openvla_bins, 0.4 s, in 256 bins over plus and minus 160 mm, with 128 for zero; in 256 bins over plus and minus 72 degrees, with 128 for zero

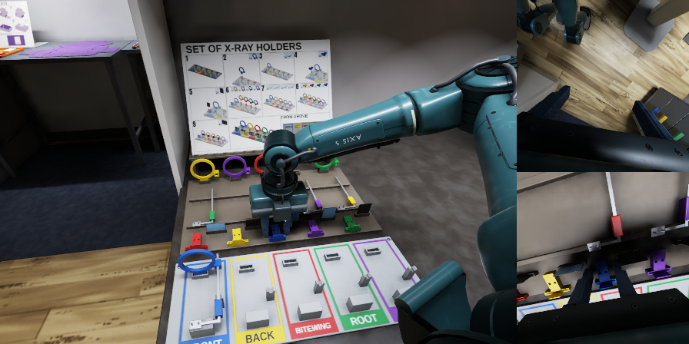R 39 130 559, 0 80 60, 99 -8 11, 36. L -455 204 95, 0 80 60, -87 29 -39, 110. Base. Head -29 37. Camera 462, 0 -80 -60

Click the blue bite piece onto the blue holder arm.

128 128 128 128 128 128 1 128 128 128 128 128 128 255 128 128 128 128 128
